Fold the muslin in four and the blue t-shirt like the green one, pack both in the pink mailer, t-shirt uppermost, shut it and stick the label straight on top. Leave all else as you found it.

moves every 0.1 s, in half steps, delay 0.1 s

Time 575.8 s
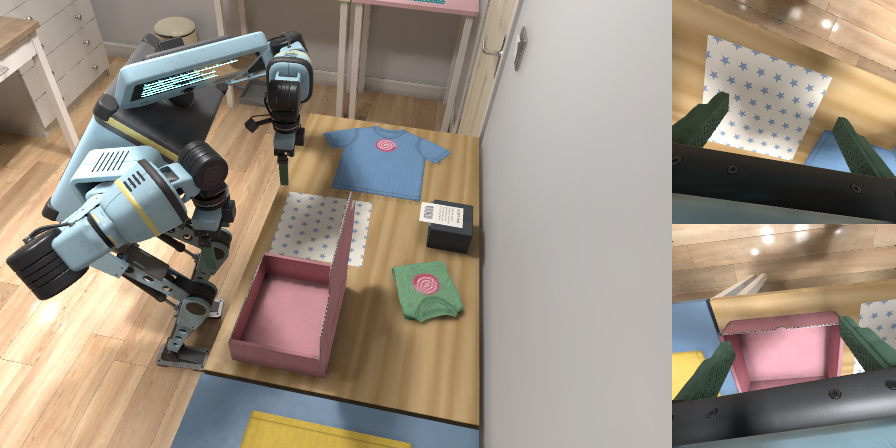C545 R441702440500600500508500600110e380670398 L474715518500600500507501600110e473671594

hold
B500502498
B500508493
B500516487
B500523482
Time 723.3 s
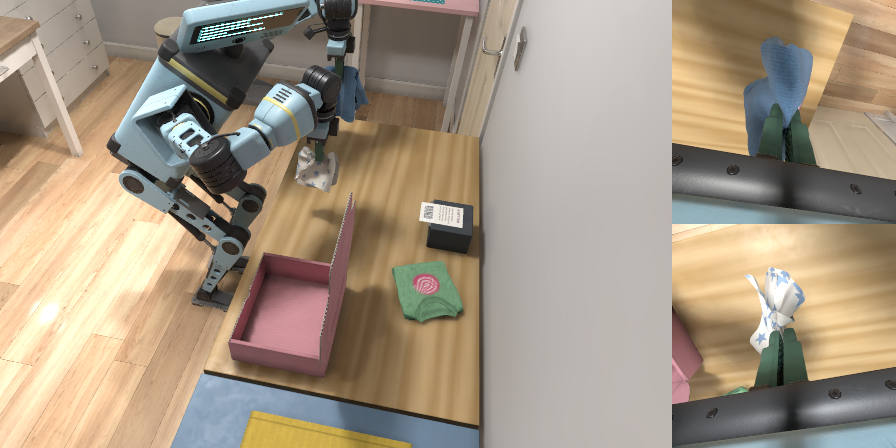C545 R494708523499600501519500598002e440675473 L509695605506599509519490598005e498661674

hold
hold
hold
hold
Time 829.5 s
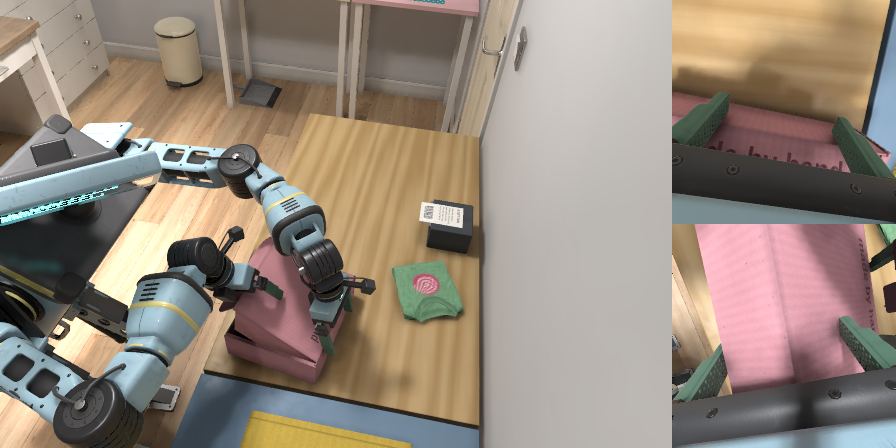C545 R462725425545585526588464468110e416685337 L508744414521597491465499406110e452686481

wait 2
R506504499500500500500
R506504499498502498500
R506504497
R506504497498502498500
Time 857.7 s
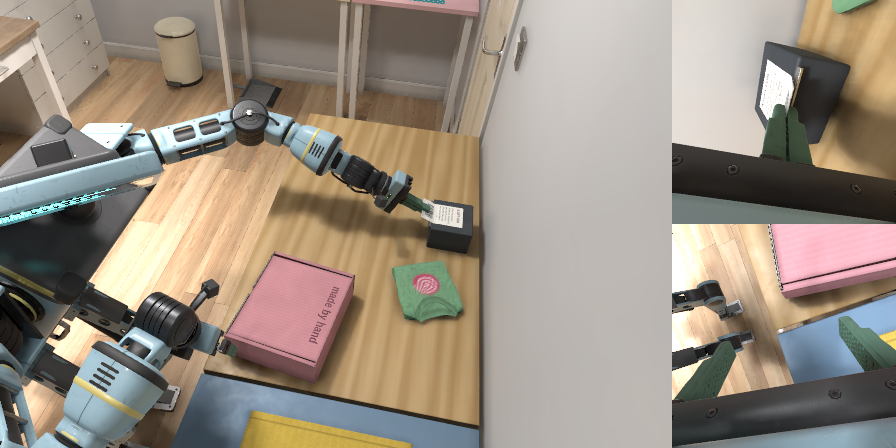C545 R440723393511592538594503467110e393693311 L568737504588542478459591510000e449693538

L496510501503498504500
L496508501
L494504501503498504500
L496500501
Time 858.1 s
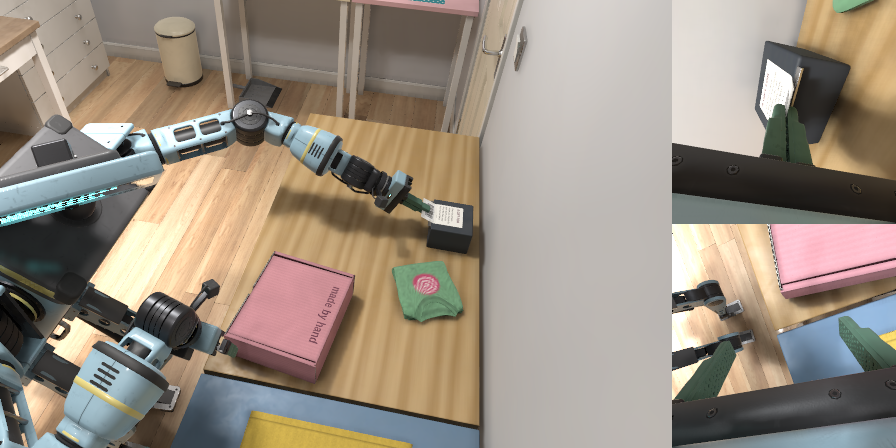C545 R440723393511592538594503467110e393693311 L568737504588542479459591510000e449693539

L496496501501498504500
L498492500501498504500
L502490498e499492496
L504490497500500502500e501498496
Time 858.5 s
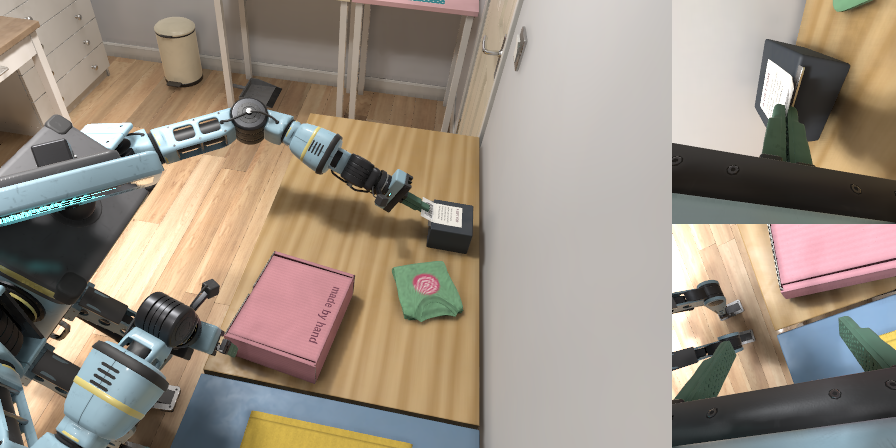C545 R440723393511592538594503467110e393693311 L567736505588544480457590510000e449691538

L504490499500500502500e499496496
L504490499e503498495
L504492499500500502500e501498496
L502490500e504498497
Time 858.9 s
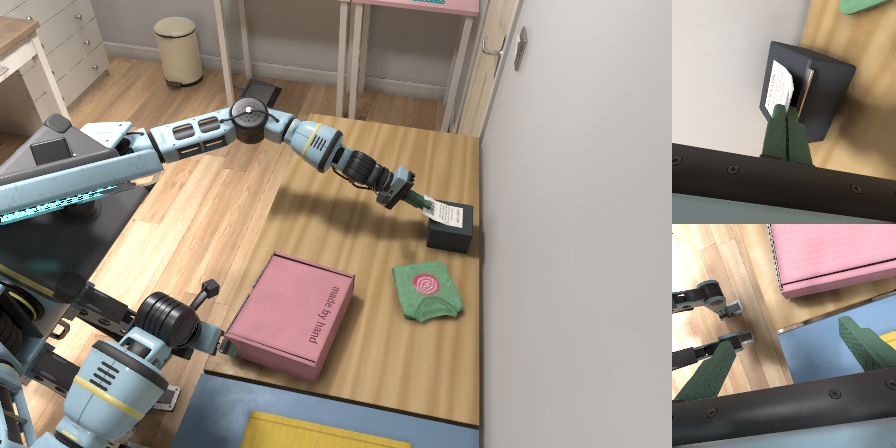C545 R440723393511592538594503467110e393693311 L568734504587545481456589510000e449690537

L502486498e500494498
L502490500500500502500e502500498
L504488499
L504492499
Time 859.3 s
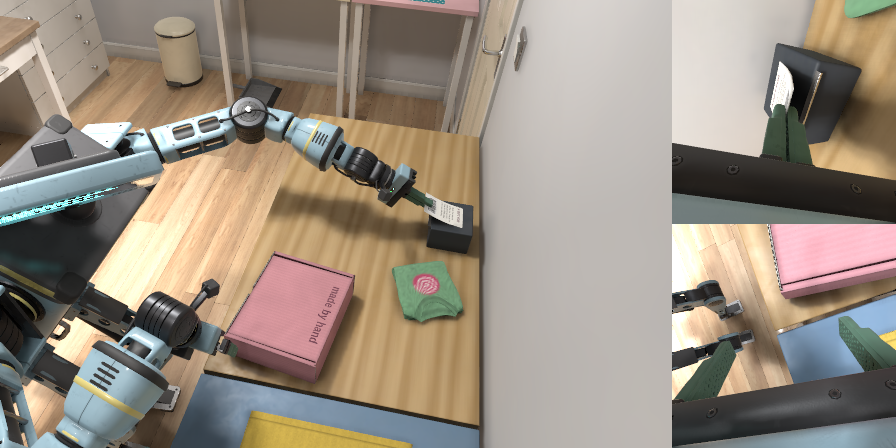C545 R440723393511592538594503467110e393693312 L569731504587546480455589510000e449689537

L504488499
L502490500502500502500
L502490500
L504490499
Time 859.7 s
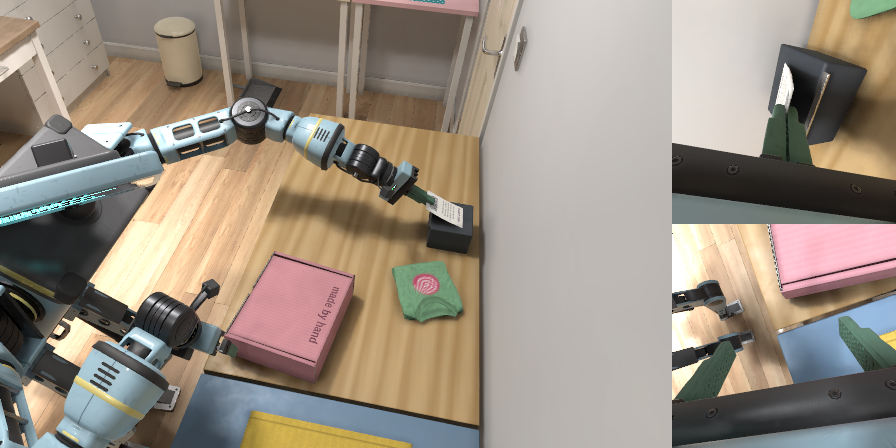C545 R440723393511592538594503467110e393693311 L569730504586547481454588510000e449689536

L504490499
L504490499
L504488499500500502500
L504490497
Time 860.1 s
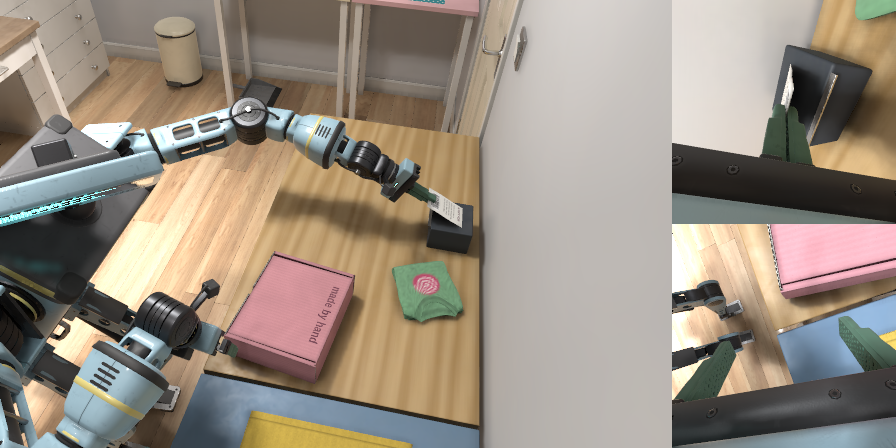C545 R440723393511592538594503467110e393693311 L570727504586547481454588511000e450689535

L504490497
L504490499
L502490500500500502500
L502490500
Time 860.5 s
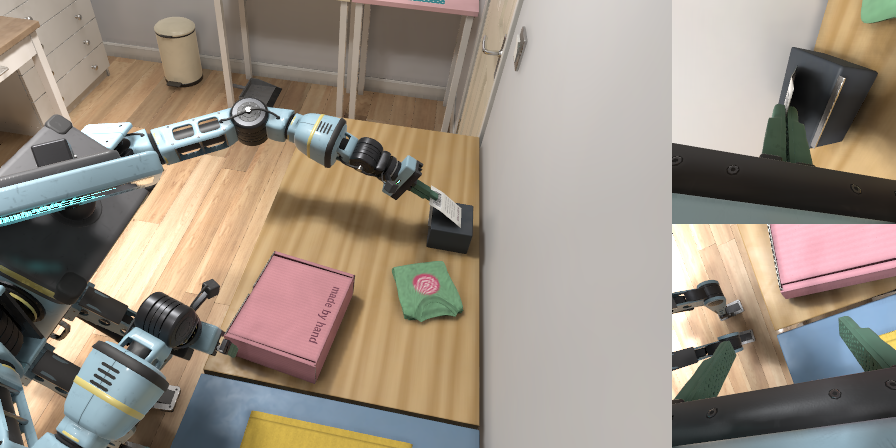C545 R440723393511592538594503467110e393693311 L571725503586548481453588511000e450689534

L502488500
L502488500
L500488500500500502500
L500490500
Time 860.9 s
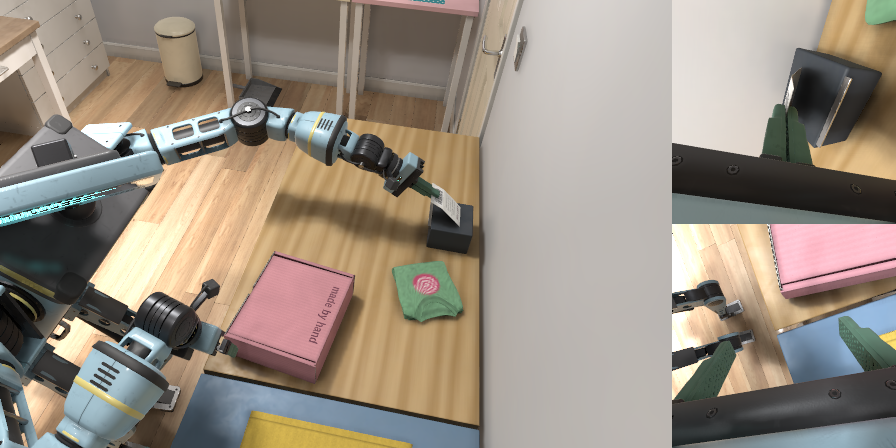C545 R440723393511592538594503467110e393693311 L571723503585549481453587511000e450688533

L502490500
L502490500
L500490500
L500492500
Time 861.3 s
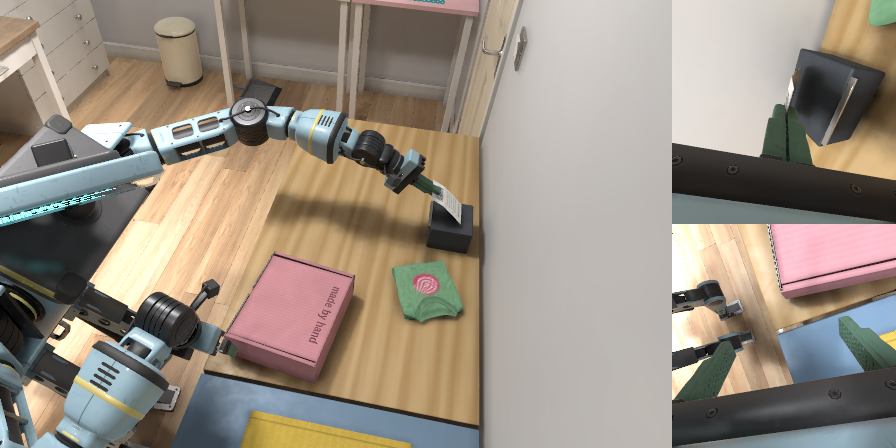C545 R440723393511592538594503467110e393693311 L572720504585549481452587511000e451687532

hold
hold
L498500498
L496496499
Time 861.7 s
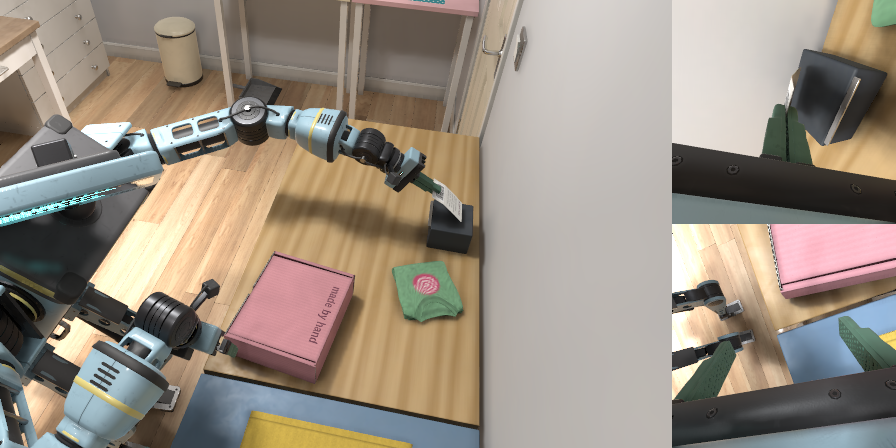C545 R440723393511592538594503467110e393693311 L572719504585549481452587511000e450687532

L492492501
L489490504500500502500
L484488503
L482486503
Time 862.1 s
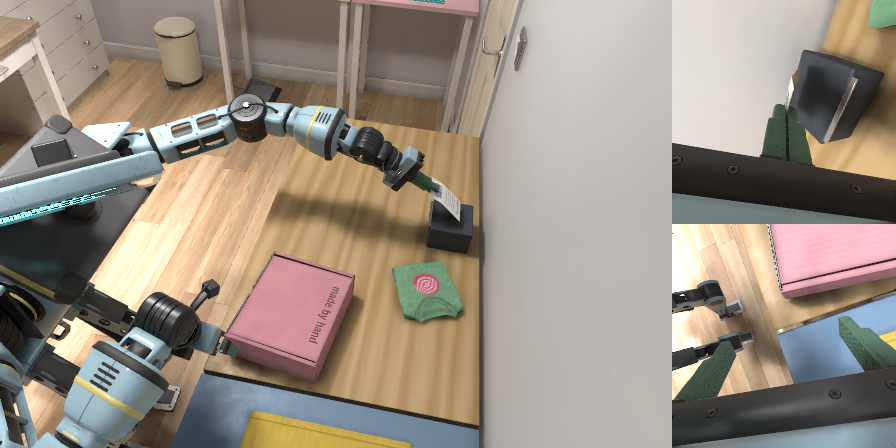C545 R440723393511592538594503467110e393693311 L570718504585550481451587511000e449685534

L478486502
L474488500
L469490499
L462492494
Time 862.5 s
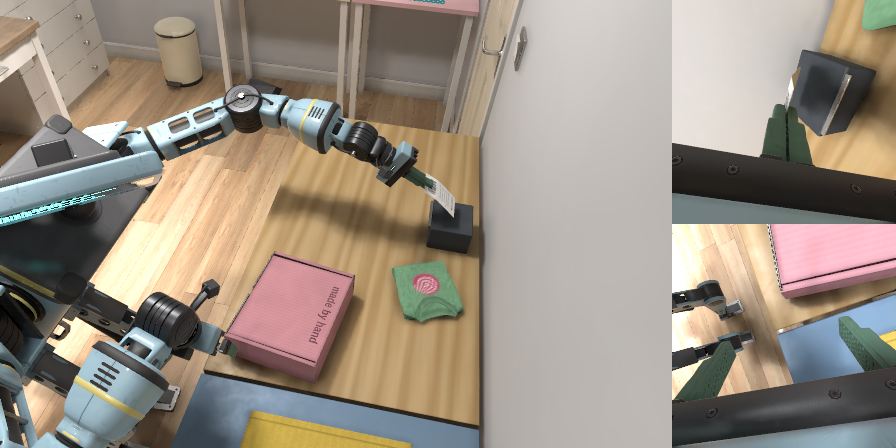C545 R440723393511592538594503467110e393693311 L565715504585550481451587511000e446681539

L457494485
L451494472e479494532
L445496461e482496527
L436496448e484496523
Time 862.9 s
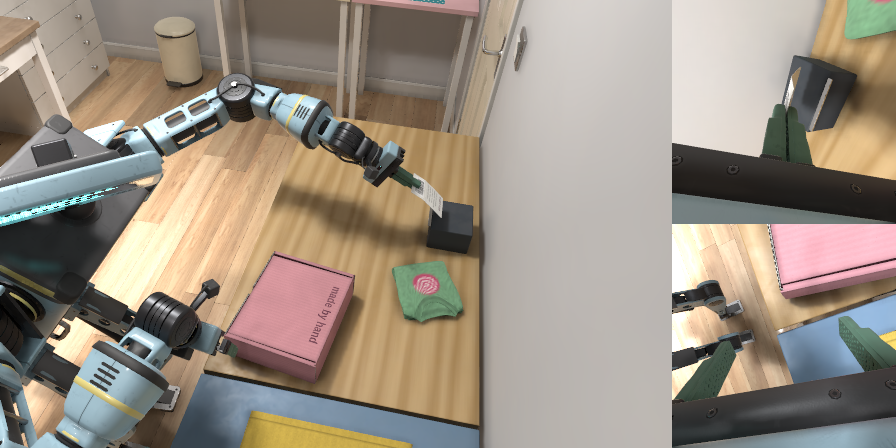C545 R440723393511592538594503467110e393693311 L556713500585550481451587511000e442678546

L433496438
L428498433e492506514
L423500432500502500500e496510511
L422502434500504498500e495500507
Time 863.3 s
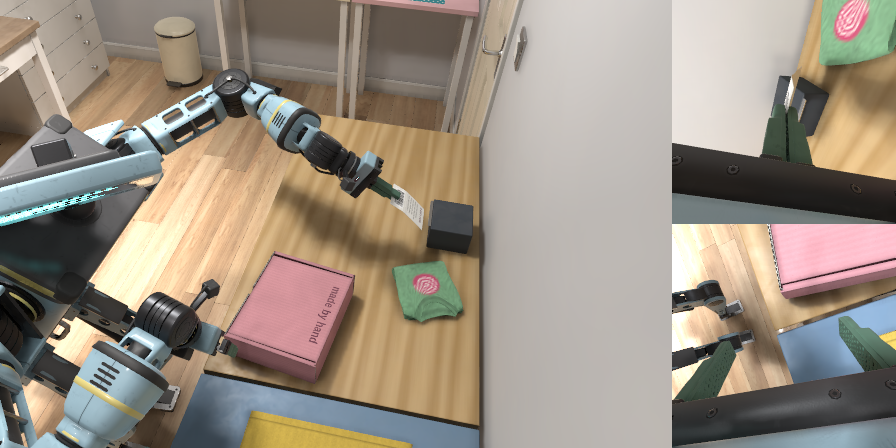C545 R440723393511592538594503467110e393693311 L541712487585550481451587511000e439678550

L422502434500506498500
L419504431500508500500
L419502431500508498500
L421504430500508498500
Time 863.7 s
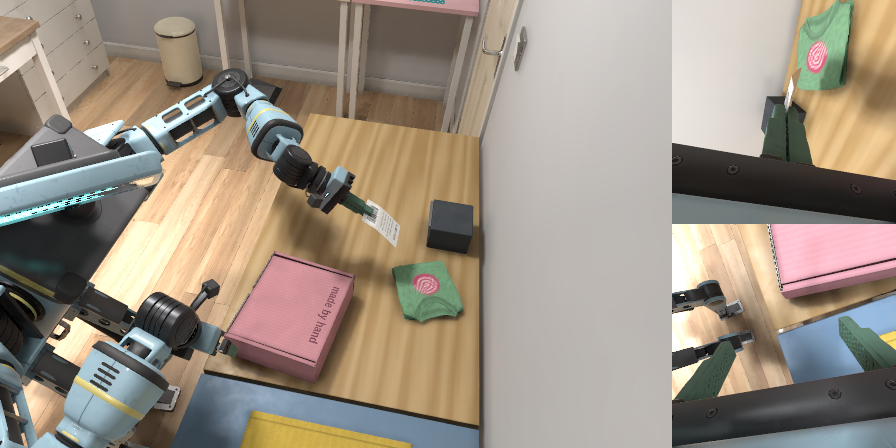C545 R440723393511592538594503467110e393693311 L523712473584549477453587513000e439678551

L423504430500508498500e512488476
L425506430500508498500e515486469
L428506433500508498500e517488467
L433504438498506500500e518490462
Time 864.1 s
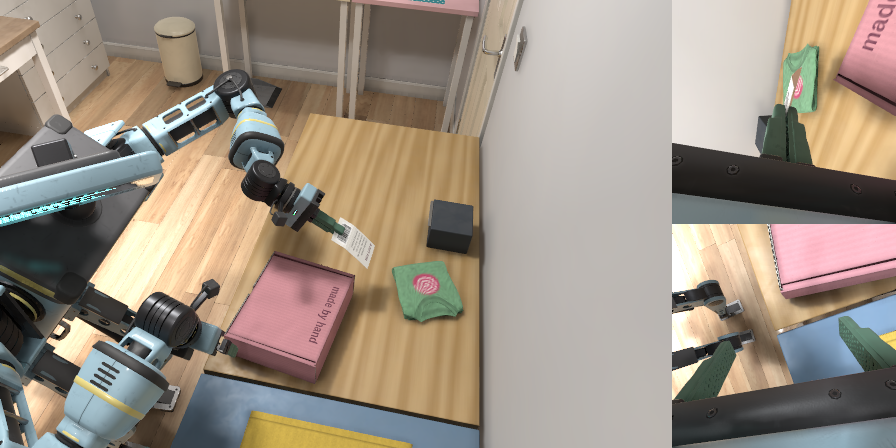C545 R440723393511592538594503467110e393693311 L506713457584547472456588515000e441676546

L437504442498506500500e519490454
L442508445500504500500e520492450
L447510450e520492448
L454512457e516490451
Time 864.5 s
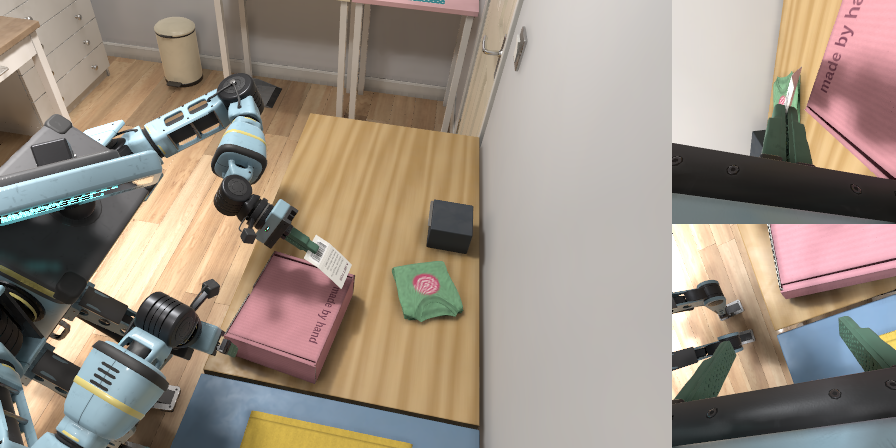C545 R440723393511592538594503467110e393693312 L492714444583546468457589516000e445674537

L461510462
L466510467
L471510471
L476508476
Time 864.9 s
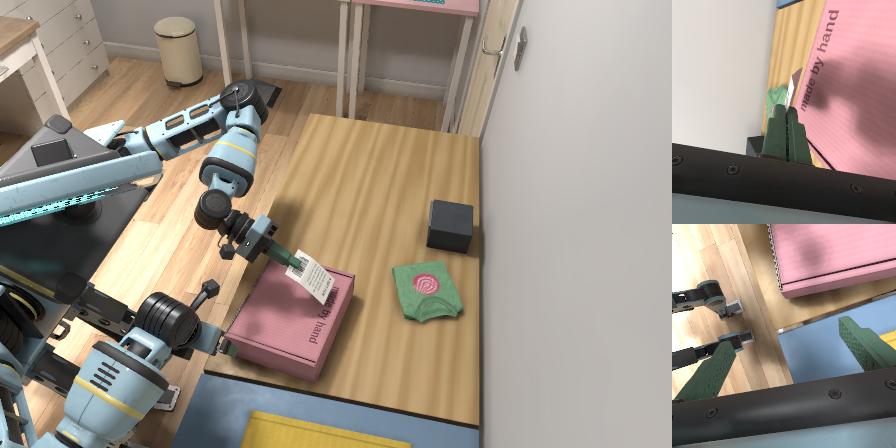C545 R440723393511592538594503467110e393693311 L483716436583546468456589516000e448673527

L479506481
L483506485
L487506486
L490506490
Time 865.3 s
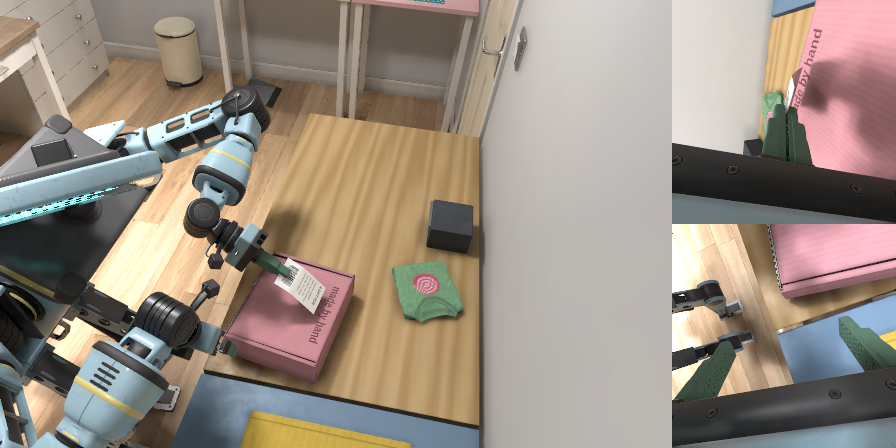C545 R440723393511592538594503467110e393693311 L478717431583546468457589516000e450673521

L492504491
L495502495
hold
hold
